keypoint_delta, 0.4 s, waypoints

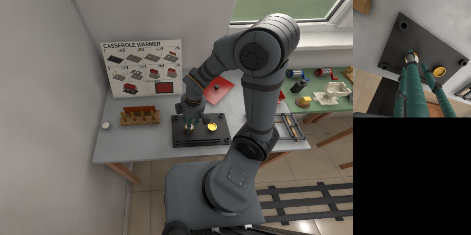R 66 657 366, 0 100 0, 24 0 97, 52. Base. Head -4 58. Camera 1518, 0 85 53, 100 0 0

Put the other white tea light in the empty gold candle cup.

R456479477508501494490501506 B500500500 E500500
